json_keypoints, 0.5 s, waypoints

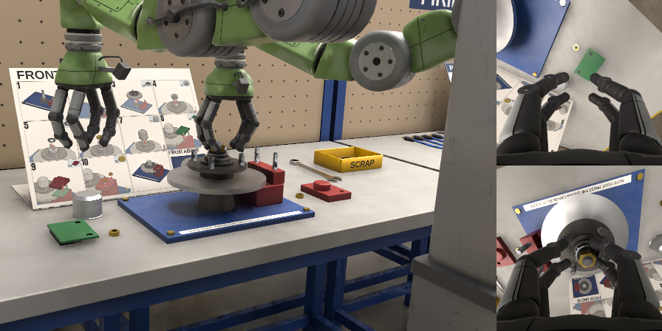R 509 19 144, 0 1 -100, 21 98 1, 30, tips 19 -23 146, 18 23 147, -18 32 148, -18 -22 146. L 523 293 169, 0 0 -100, -50 87 0, 31, tips 18 23 147, 18 -23 147, -18 -24 147, -18 24 147. Base. Camera -406 579 364, 81 -54 -24, -55 -84 5
{"right": {"points": [508.3, 18.3, 263.9, 503.5, -5.3, 143.7, 513.7, 43.5, 144.1], "thumb": [18.6, -22.9, 146.3], "index": [18.4, 22.9, 146.6], "middle": [-18.4, 31.8, 148.1], "ring": [-18.4, -21.9, 146.0]}, "left": {"points": [522.5, 293.6, 288.6, 510.2, 315.0, 168.5, 535.5, 271.2, 168.8], "thumb": [18.1, 23.4, 146.9], "index": [18.4, -23.2, 146.8], "middle": [-18.4, -23.6, 146.7], "ring": [-18.4, 23.9, 146.8]}, "base": [0.0, 0.0, 0.000]}

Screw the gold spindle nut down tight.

{"right": {"points": [539.5, 19.5, 263.8, 534.5, -4.4, 143.7, 545.0, 44.3, 143.9], "thumb": [18.6, -23.0, 146.2], "index": [18.4, 22.4, 146.8], "middle": [-18.4, 22.2, 146.6], "ring": [-18.4, -22.7, 146.7]}, "left": {"points": [522.3, 292.2, 289.3, 510.0, 313.9, 169.2, 535.4, 269.9, 169.4], "thumb": [18.0, 23.5, 146.9], "index": [18.4, -24.0, 147.3], "middle": [-18.4, -23.6, 146.9], "ring": [-18.4, 23.9, 147.0]}, "base": [0.0, -0.2, -0.001]}
